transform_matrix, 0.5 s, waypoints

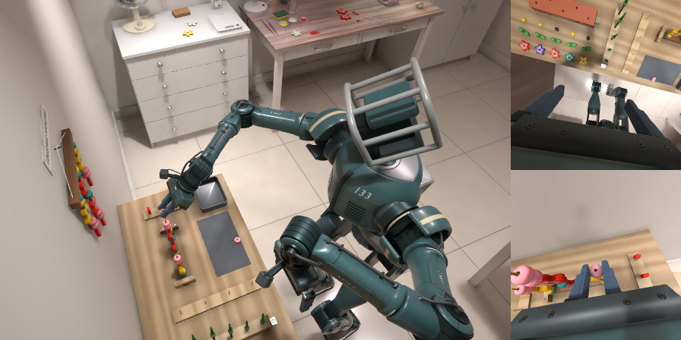R 635 -258 165, 71 -1 -70, -2 -100 -1, 22. L 416 206 369, 0 0 -100, 0 -100 0, 110. Base. Camera 633 484 1165, -27 -59 -76, -91 40 0
right matrix: 0.705 -0.019 0.709 0.635 -0.020 -1.000 -0.008 -0.258 0.709 -0.008 -0.705 0.165; gripper: 0.022
left matrix: 1.000 0.002 -0.002 0.416 0.002 -1.000 0.001 0.206 -0.002 -0.001 -1.000 0.369; gripper: 0.110
base: 0.000 0.000 0.000

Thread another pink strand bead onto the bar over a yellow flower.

right matrix: 0.705 -0.019 0.709 0.634 -0.019 -1.000 -0.008 -0.257 0.709 -0.008 -0.705 0.129; gripper: 0.037
left matrix: 1.000 0.002 -0.002 0.416 0.002 -1.000 0.001 0.206 -0.002 -0.001 -1.000 0.368
